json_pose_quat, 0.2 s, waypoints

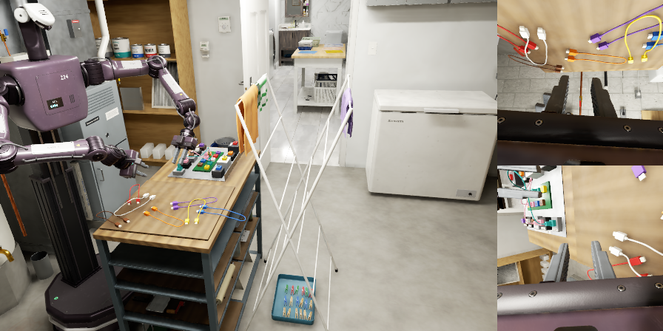R 438 102 175, -1 75 -66, 23 -64 -73, 29. L 503 248 170, 7 -71 -70, 100 6 3, 29. Base. Camera 1542 -879 848, -46 78 -43, 87 49 -4
{"right": {"position": [0.438, 0.102, 0.175], "rotation": [0.411, -0.904, -0.108, -0.042], "gripper": 0.029}, "left": {"position": [0.503, 0.248, 0.170], "rotation": [0.291, 0.635, 0.668, -0.255], "gripper": 0.029}, "base": [0.000, 0.000, 0.000]}

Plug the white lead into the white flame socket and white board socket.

{"right": {"position": [0.437, 0.102, 0.167], "rotation": [0.418, -0.908, 0.007, 0.009]}, "left": {"position": [0.490, 0.247, 0.163], "rotation": [0.290, 0.637, 0.669, -0.252]}}
